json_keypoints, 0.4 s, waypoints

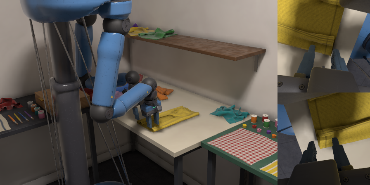R 280 -119 44, 11 9 -99, 98 16 12, 36. L 267 1 45, 13 -5 -99, -98 -18 -12, 36. Base. Camera -405 -1450 766, 39 85 -34, 90 -43 -5
{"right": {"points": [267.6, -129.6, 163.4, 253.1, -123.7, 41.1, 307.8, -114.6, 47.8]}, "left": {"points": [251.5, 7.2, 164.2, 239.8, -3.9, 42.0, 294.9, 6.3, 48.9]}, "base": [0.0, 0.0, 0.000]}

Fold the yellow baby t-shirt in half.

{"right": {"points": [267.6, -128.8, 146.7, 253.3, -122.7, 24.5, 308.0, -113.6, 31.3]}, "left": {"points": [245.1, -0.6, 145.5, 233.5, -11.4, 23.3, 288.6, -1.2, 30.2]}, "base": [0.1, 0.0, 0.001]}
